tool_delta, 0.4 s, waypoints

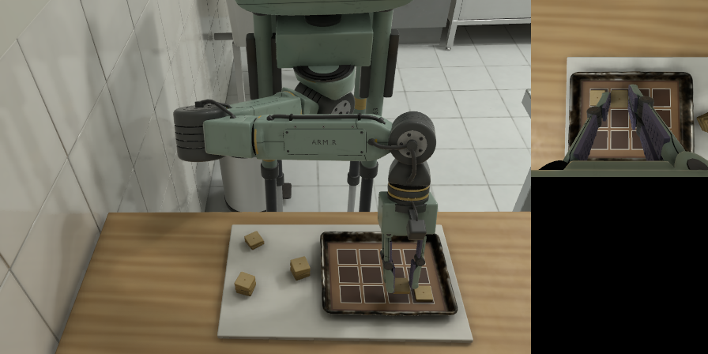R 191 712 503, -2 93 -37, -100 0 5, 28. Camera 772, -4 68 73, 100 6 0

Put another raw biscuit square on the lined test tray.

R492500517500500500497
